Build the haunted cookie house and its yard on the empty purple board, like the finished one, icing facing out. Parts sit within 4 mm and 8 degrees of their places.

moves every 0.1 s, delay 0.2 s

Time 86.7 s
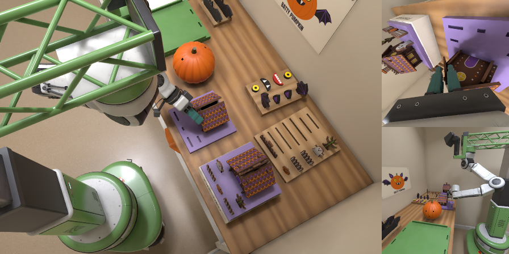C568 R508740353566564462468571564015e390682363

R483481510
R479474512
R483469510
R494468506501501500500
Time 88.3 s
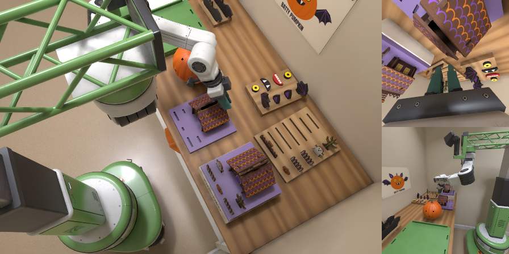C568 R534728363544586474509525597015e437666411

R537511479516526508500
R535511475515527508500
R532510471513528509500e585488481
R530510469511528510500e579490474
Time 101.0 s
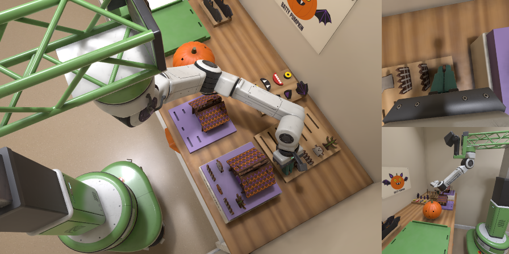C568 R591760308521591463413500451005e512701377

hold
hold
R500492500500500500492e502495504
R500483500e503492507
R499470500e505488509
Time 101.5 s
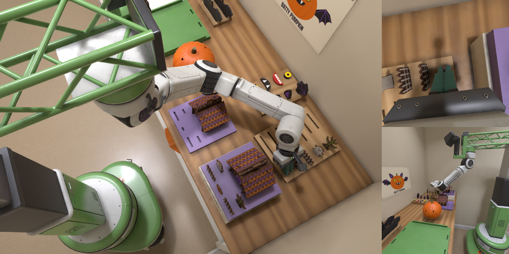C568 R591760308520591463413500451005e512701377

R499458500e506484511
R496449502e506480514
R492447504e504479516
R485448507e499481518
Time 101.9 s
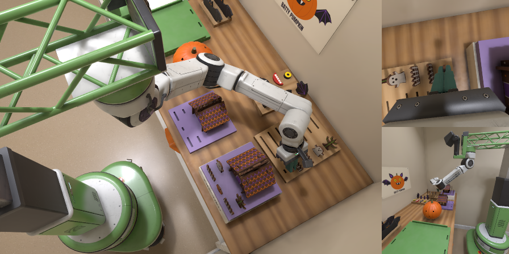C568 R591748308521591464413500451005e514696381

R477451510e493483520
R468458514e483488522
R460468518e474493524
R454480520e464499524
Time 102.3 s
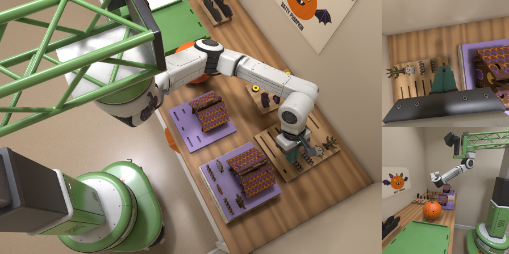C568 R583724312521591464413500451005e513688388

R450490522e456504522
R448499522500501501500e449507519
R448505523500502501500e444509516
R449509523e439508513
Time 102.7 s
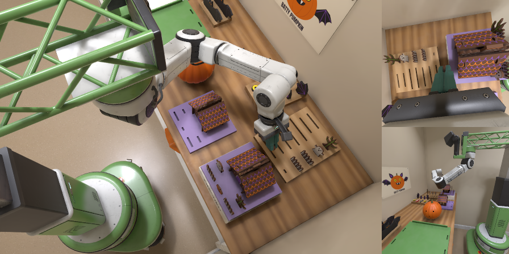C568 R564717321521591464413500450005e499687398

R449511523e435507509
R449511522500501501500e433504505
R449511522500502501500e429500502
R449511523500502500500e426494497
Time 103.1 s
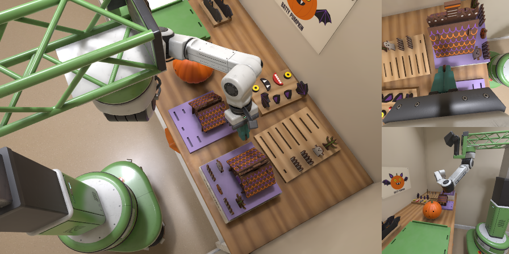C568 R545720329521591463412500452005e474690403

R449512523500502500500
R449514522
R450517521500502501500
R453522521
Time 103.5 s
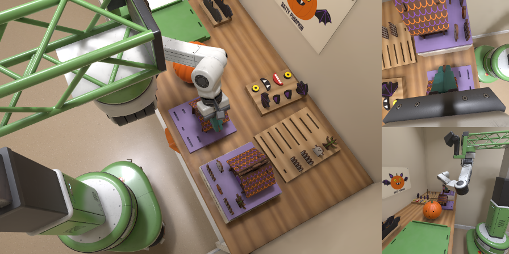C568 R521725340520591463411501454005e442688402

R456527520
R460534518
R466539516
R476540511
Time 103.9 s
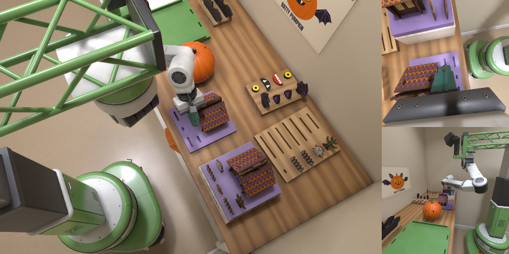C568 R501735348519591463411500455005e413681391

R486537506
R494529503
R498519501
R500510500
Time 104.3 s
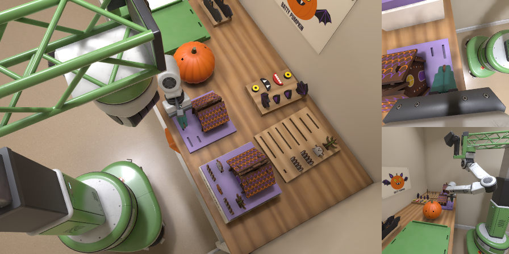C568 R492751352519591462411500455005e401680381

R500503500
hold
hold
hold
R501500500
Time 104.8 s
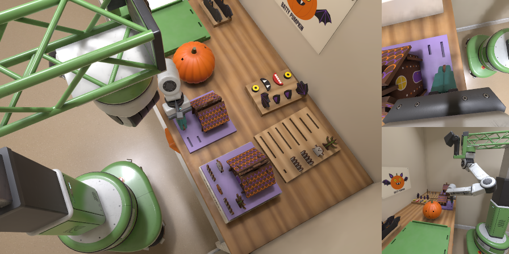C568 R492755353518591463411500455005e401682380

R501502500
R500504500
R500504500
R500505500
R500505500
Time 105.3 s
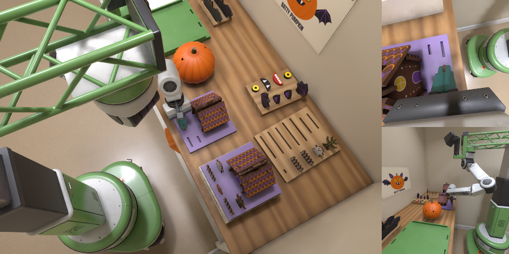C568 R492756353518591463411500455005e401682380

R500500500
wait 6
R500499499
hold
hold
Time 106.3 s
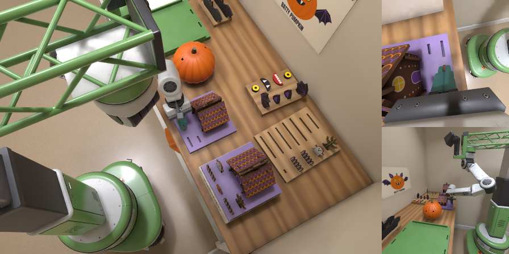C568 R492757353519591463411500455005e402682380

R499499500
R499500500
R500503500
R500505500
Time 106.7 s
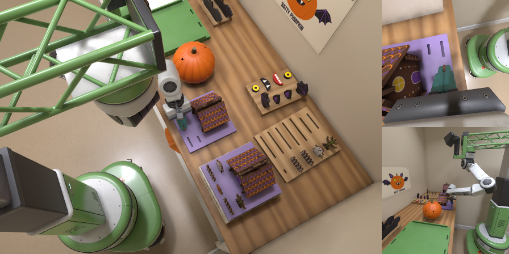C568 R492757353518591463411500455005e402682380

R500505500
R500505500
R500506500
hold
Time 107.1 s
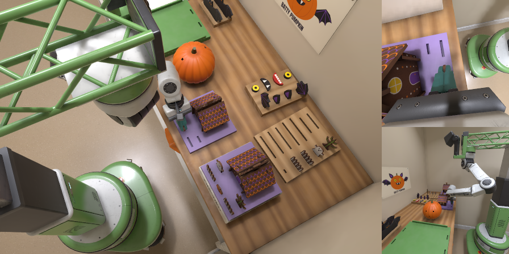C568 R492759352519591463411500455005e402683379

R500502500
hold
hold
R500500500500500500510
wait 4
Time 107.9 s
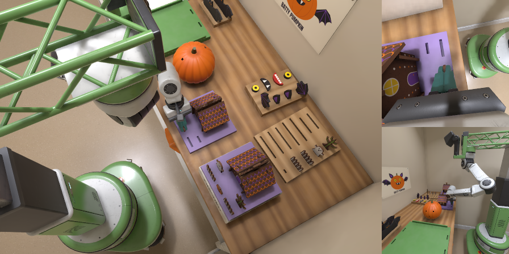C568 R492760352518591462411500455005e402684379

hold
hold
hold
R498493503
R497484506
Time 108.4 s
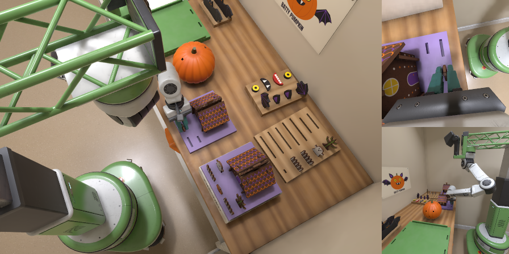C568 R492760352518591463411500455015e402684379

R496471509
R495460509
R496450507
R500447503499500500500
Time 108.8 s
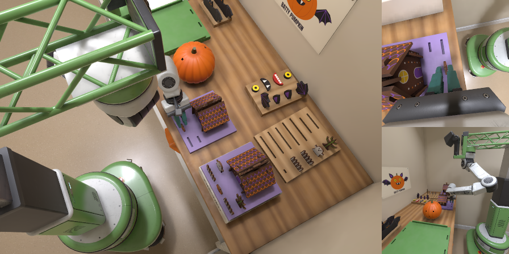C568 R491754355518591463411500455015e400680380

R509453499
R519463496498500499500
R534473492497500498500
R547481489496499498500
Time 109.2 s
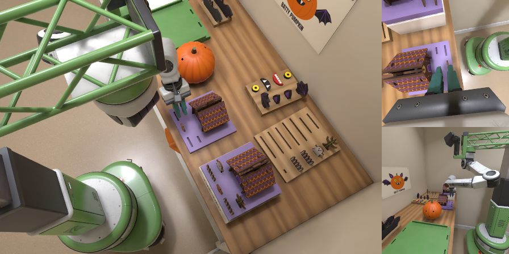C568 R492731356519591462411500455015e399670385

R555489487496499498500
R557494487496499497500
R557498487495499497500e559520521
R557501487495499497500
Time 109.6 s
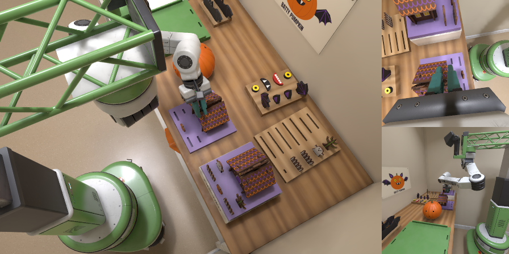C568 R512724352521588457411500455015e417675397

R557503487495499497500
R557505487496499497500
R557505488496498497500
R557505488495498496500e551513498
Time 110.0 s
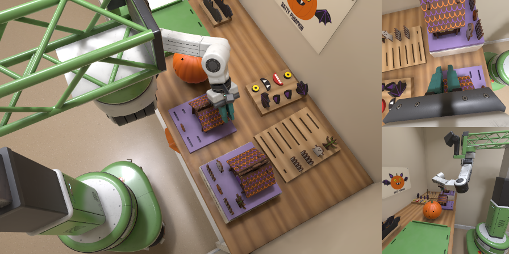C568 R536724347525584451411499454015e442684405

R557504488495499496500
R558504488496499497500
R558505489496499497500
R557505489496498497500
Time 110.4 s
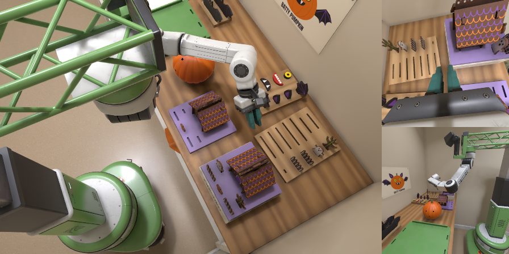C568 R557726342528580447412500453015e465689404

R557504489495498496500e546503487
R557505488496499496500
R556508489497499497500
R552511490497499498500
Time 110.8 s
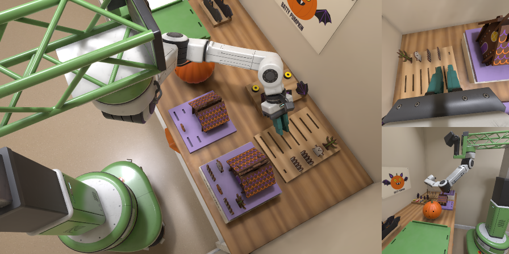C568 R581727337532575442413499451015e486692399

R543516493498499498500
R531522495
R518529496e513507486
R509532495500499499500e505510487
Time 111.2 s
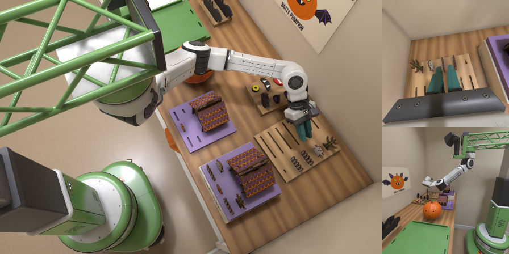C568 R604733332534571438413499451015e503693391

R505526494e503510489
R504517493
R503509496
hold
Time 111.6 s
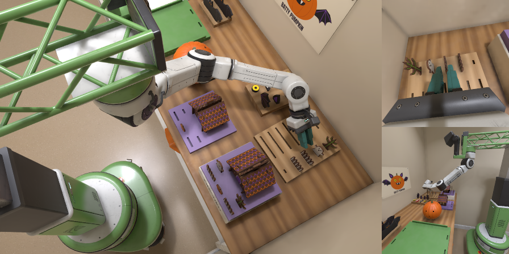C568 R608744329535571438413499451015e507697385

hold
hold
R503505495
R506512489
R508517484
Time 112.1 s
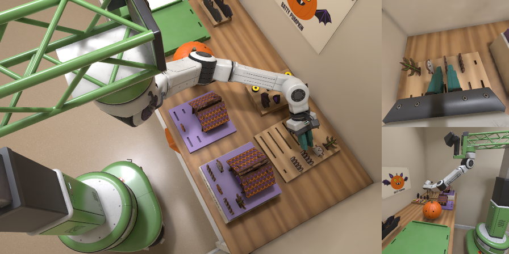C568 R609746328535571438413500450015e508698384

R509518484500500500496
R508515486
R506511490
R503506494
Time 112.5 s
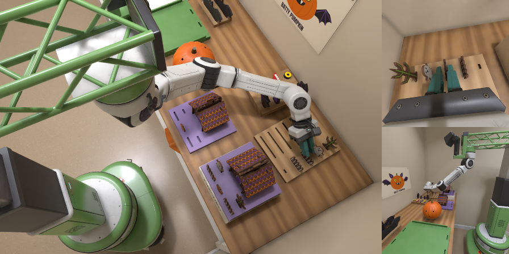C568 R612752323535571438413499451015e512700378

R501504497501500500497
hold
R500500499500500500497
hold
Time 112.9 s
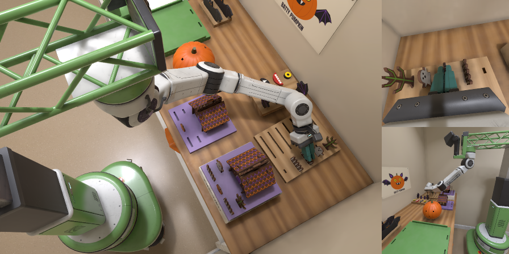C568 R614756320535571439413500451006e514700376

R500500500
R500499500
R500493500
R500484500
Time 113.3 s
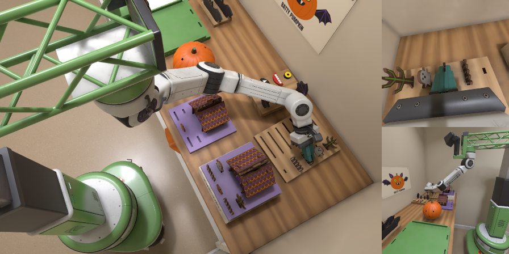C568 R614756320535571439413500451005e514700375

R498471500e499488514
R494461501e496485520
R485455503e490485524
R475455504e483487526
